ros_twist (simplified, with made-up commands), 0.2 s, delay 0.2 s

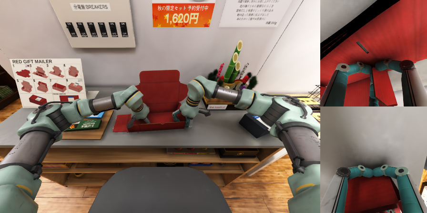R 506 -133 7, -3 14 -99, -67 73 12, 16, tips 0 -9 132, 8 2 133, -27 16 132. L 548 91 3, 34 -9 -94, -3 99 -11, 10, tips 0 13 130, 4 -11 131, -12 -6 133. Base. Head 0 42. Camera 106 -3 498, 74 0 -67, 0 -100 0

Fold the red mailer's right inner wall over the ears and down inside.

right_twist: {linear: {x: -0.008, y: 0.002, z: 0.001}, angular: {x: -0.16, y: -0.19, z: 0.57}}
right_gripper: {position: 0.039}
right_thumb: {thumb_x: 0.000, thumb_y: -0.008, thumb_z: -0.001}
right_index: {index_x: 0.022, index_y: 0.011, index_z: -0.001}
right_middle: {middle_x: 0.005, middle_y: -0.001, middle_z: -0.001}
left_twist: {linear: {x: 0.000, y: 0.000, z: 0.000}, angular: {x: 0.00, y: 0.00, z: 0.00}}
left_gripper: {position: 0.015}
left_thumb: {thumb_x: 0.000, thumb_y: 0.000, thumb_z: 0.000}
left_index: {index_x: 0.000, index_y: 0.000, index_z: 0.000}
left_middle: {middle_x: 0.000, middle_y: 0.000, middle_z: 0.000}
cmd_vel: {linear: {x: 0.000, y: 0.000}, angular: {z: 0.00}}
head: {pan: 0.00, tilt: 0.00}
